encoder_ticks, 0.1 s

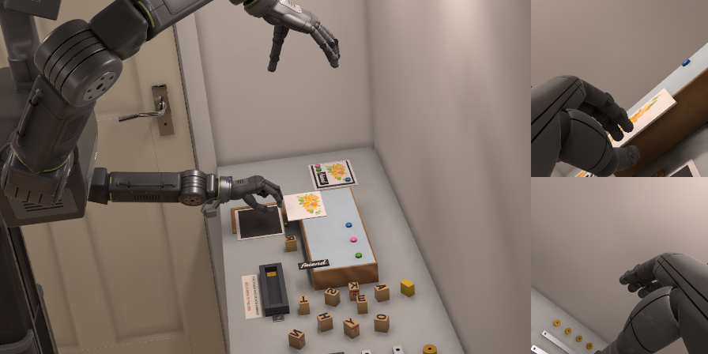R joints 153 34 -127 88 113 -71 43, 533 -177 600, 0 0 -100, 100 0 0, 81, tips 13 -10 103, 18 89 104, 3 90 105, -11 90 102, -24 88 86. L joints -20 21 2 103 -11 -6 33, 472 307 63, 64 1 -77, -77 -1 -64, 13, tips 13 -26 104, 20 -52 105, 6 -52 105, -8 -34 55, -18 -33 50. Torso joints 841. Base. Camera 424 -1541 1114, 2 89 -46, 99 -8 -11
3791,2433,607,3052,3339,1240,2542,81,13,-10,103,18,89,104,3,90,105,-11,90,102,-24,88,86,1818,2288,2070,3218,1917,1976,2419,13,13,-26,104,20,-52,105,6,-52,105,-8,-34,55,-18,-33,50,841,0,0,2048

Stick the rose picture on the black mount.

3792,2433,607,3053,3339,1240,2543,81,13,-10,103,18,89,104,3,90,105,-11,90,102,-24,88,86,1834,2257,2082,3185,1900,2028,2407,14,13,-26,105,20,-52,105,6,-52,105,-9,-34,56,-18,-33,49,841,0,0,2048
